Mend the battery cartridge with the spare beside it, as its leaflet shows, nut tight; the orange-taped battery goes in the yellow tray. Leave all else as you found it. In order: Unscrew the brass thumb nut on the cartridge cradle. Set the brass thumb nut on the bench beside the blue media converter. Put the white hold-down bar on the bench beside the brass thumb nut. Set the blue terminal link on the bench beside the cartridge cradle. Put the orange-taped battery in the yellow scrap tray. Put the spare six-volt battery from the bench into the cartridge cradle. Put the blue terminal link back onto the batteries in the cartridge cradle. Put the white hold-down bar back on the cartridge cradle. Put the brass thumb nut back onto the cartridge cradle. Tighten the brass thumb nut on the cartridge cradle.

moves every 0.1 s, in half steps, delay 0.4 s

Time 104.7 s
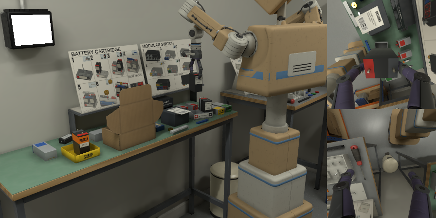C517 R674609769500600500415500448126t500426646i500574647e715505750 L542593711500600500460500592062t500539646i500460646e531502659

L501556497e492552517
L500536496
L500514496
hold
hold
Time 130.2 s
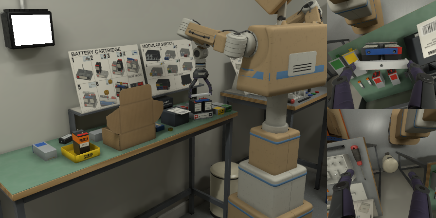C517 R674609769500600500415500448126t500426646i500574647e715505750 L550618713500600500407500462117t500567646i500434647e529524669

hold
L499508498
L499516498
L499514498
L500510496
L500504496
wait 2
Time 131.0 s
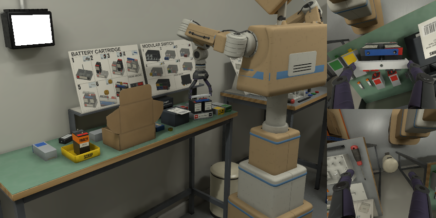C517 R674609769500600500415500448126t500426646i500574647e715505750 L550620713500600500407500462117t500567646i500434647e529526669

hold
L500504496
L500510496
L500512496
L499510498
L499506498
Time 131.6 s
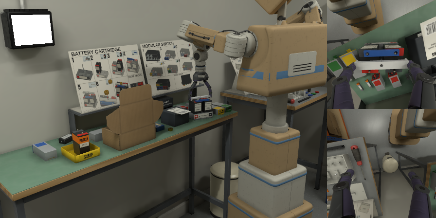C517 R674609769500600500415500448126t500426646i500574647e715505750 L549622714500600500407500462117t500567646i500434647e529527669

hold
hold
Lt500471503i500544501
L501498497500498500500t500490502i500515503
Lt500501500i500499500
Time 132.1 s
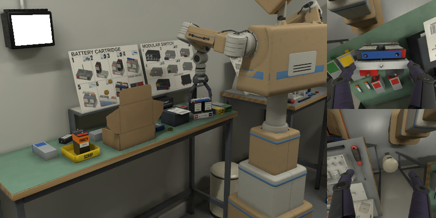C517 R674609769500600500415500448126t500426646i500574647e715505750 L549625714500600500407500462117t500567646i500434647e529529670

L500498496500502500500t500503500i500497500
Lt500505500i500496501
L500494496500498500500t500506500i500496500
L501474497i500497500
L499458498t500501500
L498468497
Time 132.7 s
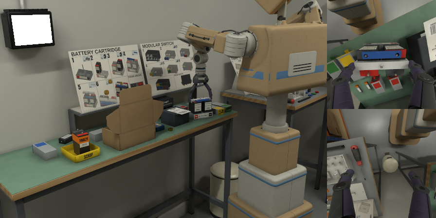C517 R674609770500600500415500448126t500426646i500574647e715505750 L550625714500600500407500462122t500570646i500431647e529529670

hold
L500496496
hold
L500494496t500495500i500506500
L495478491t500488500i500512500
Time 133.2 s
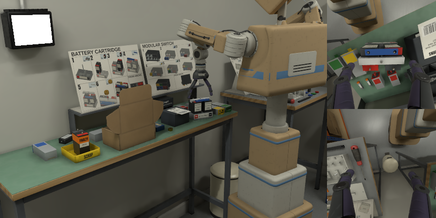C517 R674609769500600500415500448126t500426646i500574647e715505750 L549619714500600500408500461126t500575646i500426647e529526669

L491462485502496499500t500488500
L482466474502484499500t500490499i500510499
L474480464500470500500t500493499i500510499
L467492457500464500500t500495500i500511500
L463496455500464500500t500495500i500512500e468498463
L461498451498464501500t500494500i500512500
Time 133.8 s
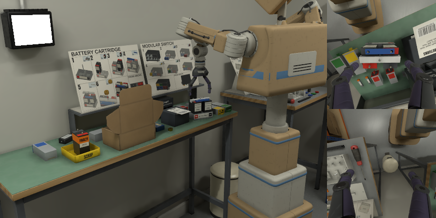C517 R675609770500600500415500448126t500426646i500574647e715505750 L548614712500600501409500459108t500563646i500438647e527523667

L463498450498464501500t500492500i500512500
L463498450500464500500t500492500i500512500
L463498450500464500500t500492500i500512500
L463498450500462500500t500492500i500511500e476494453
L464498452499464498500t500492500i500505500e483486457
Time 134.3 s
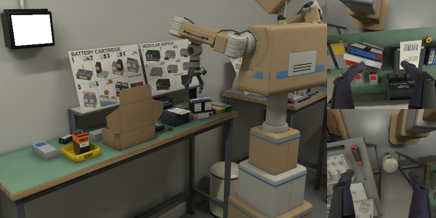C517 R674609769500600500415500448126t500426646i500574647e715505750 L539613700500600500427500431082t500553646i500454647e519522657

L465498454499464498500t500491500i500504500e482494455
L464498452500464500500t500488500
L464498452498464501500t500497500i500508499
L464498452498464501500t500488498i500523494
L465498454500466500500t500496499i500505499
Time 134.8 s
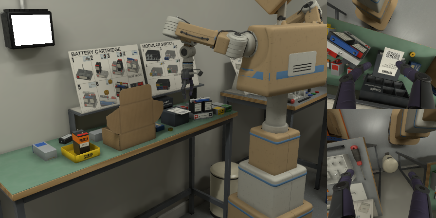C517 R674609769500600500415500448126t500426646i500574647e715505750 L530613689500600500452500412057t500542646i500468647e511521643

L464496452500464500500t500497500i500494501
L463496450500464500500
L464498452500464500500
L465502454498464501500
L470506458498464501500i500499500
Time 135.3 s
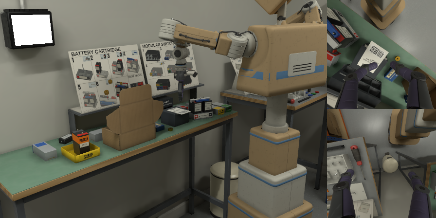C517 R674609769500600500415500448126t500426646i500574647e715505750 L520613676500600500484500401028t500528645i500483644e506523628

L472516461498468501500
L476530468501476502500e499516479
L485556479501486502500e497524490
L493580488
L499590494
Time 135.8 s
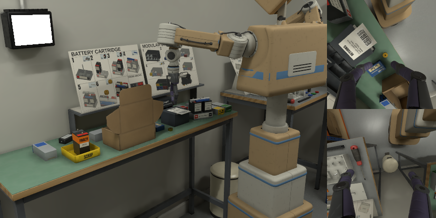C517 R674609769500600500415500448126t500426646i500574647e715505750 L510614664501600500518500402042t500530646i500471646e504527614

L501582497
L502562499e499540517
L503542498e499536510
L503520498e500520504
Le500506500
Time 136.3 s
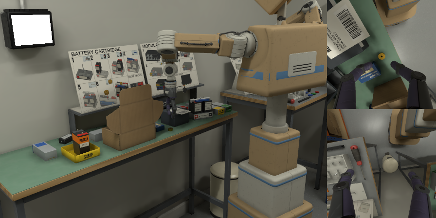C517 R674609769500600500415500448126t500426646i500574647e715505750 L506633659500600500530500405042t500530646i500471646e503535612

hold
hold
L502496499
hold
hold
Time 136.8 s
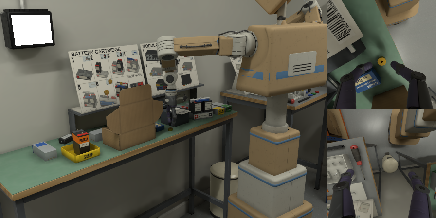C517 R674609769500600500415500448126t500426646i500574647e715505750 L506642659500600500530500404042t500530646i500471646e503541614

hold
hold
L504496500
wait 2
L502498499
hold
L502500499t500496500i500505500
L496516498
L491532494t500496500
L491534494t500496500i500505500
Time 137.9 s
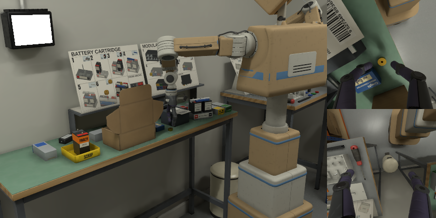C517 R674609769500600500415500448126t500426646i500574647e715506750 L507641659500600500530500404042t500530646i500471646e503541614

L496528498t500496500i500505500
L502514499500498500500t500496500
L502502499t500496500i500505500
Lt500496500i500505500
Lt500496500
